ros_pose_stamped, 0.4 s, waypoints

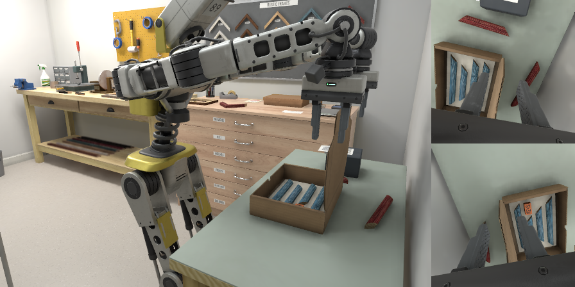R 598 -213 254, -1 5 -100, -100 -1 1, 40. L 599 127 244, 0 -3 -100, 100 1 0, 40. Base. Camera 711 -847 417, -50 82 -29, 86 52 -1
right_pose: {position: {x: 0.5979, y: -0.2127, z: 0.2537}, orientation: {x: -0.711, y: 0.702, z: 0.021, w: 0.014}}
right_gripper: {position: 0.0398}
left_pose: {position: {x: 0.5990, y: 0.1268, z: 0.2439}, orientation: {x: 0.704, y: 0.710, z: -0.012, w: 0.011}}
left_gripper: {position: 0.0399}
base: {forward: 0.0000, left: 0.0000, turn_left: 0.000}

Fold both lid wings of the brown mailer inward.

right_pose: {position: {x: 0.6027, y: -0.2077, z: 0.2447}, orientation: {x: -0.711, y: 0.703, z: 0.017, w: 0.016}}
left_pose: {position: {x: 0.5985, y: 0.1264, z: 0.2443}, orientation: {x: 0.704, y: 0.710, z: -0.012, w: 0.011}}
base: {forward: 0.0002, left: 0.0000, turn_left: 0.000}
